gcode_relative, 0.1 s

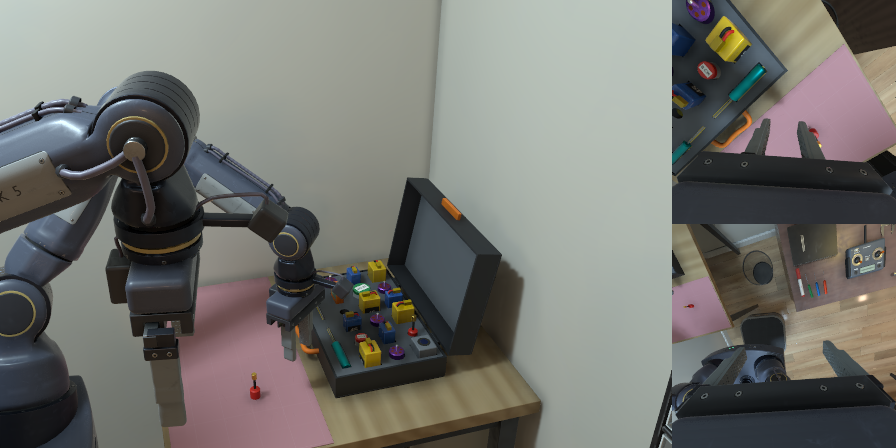R 366 -254 1255, 0 0 -100, 0 -100 0, 110. L 499 233 887, 1 0 -100, -60 -80 0, 38. Base. Camera 444 -771 1669, 10 87 -47, 99 -12 0

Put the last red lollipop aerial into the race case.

T2 G91 G1 X-12.3 Y-4.0 Z-0.5 A0.1 B0.2 C6.8 S38.4
